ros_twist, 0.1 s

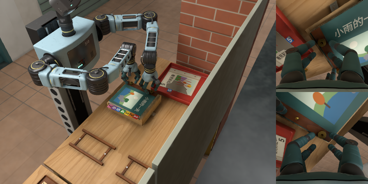R 308 146 94, 0 0 -100, -86 -50 0, 34, tips 19 -25 131, 19 25 131, -19 25 131, -19 -25 131. L 441 131 95, 0 -1 -100, -54 -84 1, 34, tips 19 25 131, 19 -25 131, -19 -25 131, -19 24 131. Base. Camera 901 -709 1048, -38 59 -71, 86 50 -5

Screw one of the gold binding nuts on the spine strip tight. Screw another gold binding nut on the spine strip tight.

right_twist: {linear: {x: -0.021, y: -0.032, z: -0.002}, angular: {x: 0.00, y: 0.00, z: 2.19}}
right_gripper: {position: 0.034}
right_thumb: {thumb_x: 0.000, thumb_y: 0.000, thumb_z: 0.000}
right_index: {index_x: 0.000, index_y: 0.000, index_z: 0.000}
right_middle: {middle_x: 0.000, middle_y: 0.000, middle_z: 0.000}
right_ring: {ring_x: 0.000, ring_y: 0.000, ring_z: 0.000}
left_twist: {linear: {x: -0.001, y: -0.043, z: 0.005}, angular: {x: -0.03, y: -0.01, z: 2.16}}
left_gripper: {position: 0.034}
left_thumb: {thumb_x: 0.000, thumb_y: 0.000, thumb_z: 0.000}
left_index: {index_x: 0.000, index_y: 0.000, index_z: 0.000}
left_middle: {middle_x: 0.000, middle_y: 0.000, middle_z: 0.000}
left_ring: {ring_x: 0.000, ring_y: 0.000, ring_z: 0.000}
cmd_vel: {linear: {x: 0.000, y: 0.000}, angular: {z: 0.00}}
